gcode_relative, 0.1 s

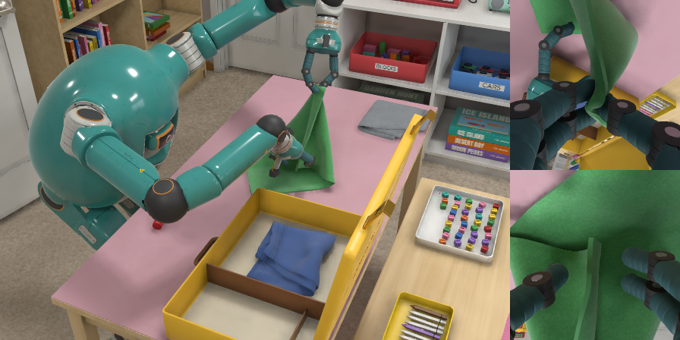R 527 65 84, 3 65 -76, -100 3 -2, 41, tips 0 -30 146, 12 29 147, -12 28 147. L 548 148 264, 5 -45 -89, 90 41 -15, 0, tips 0 7 146, 12 -4 147, -12 -4 147. Base. Camera 986 -1166 978, -35 74 -58, 91 42 -1

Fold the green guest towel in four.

T1 G91 G1 X0.3 Y2.3 Z-2.1 A0.0 B0.0 C0.0 S41.6
